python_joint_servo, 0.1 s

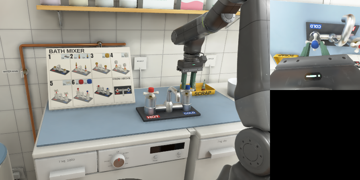R joints 34 29 83 0 69 -4, 422 -323 140, 0 0 -100, 50 86 0, 36. Torso joints 410. Base. Camera 71 589 471, 54 -76 -36, -81 -59 3
arm.servo_j([0.594, 0.499, 1.444, 0.001, 1.196, -0.067])
arm.gripper.move(0.036)
torso.move(0.410)
base.move(0.000, 0.000, 0.000)

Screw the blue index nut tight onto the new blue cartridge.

arm.servo_j([0.595, 0.500, 1.441, 0.002, 1.200, -0.531])
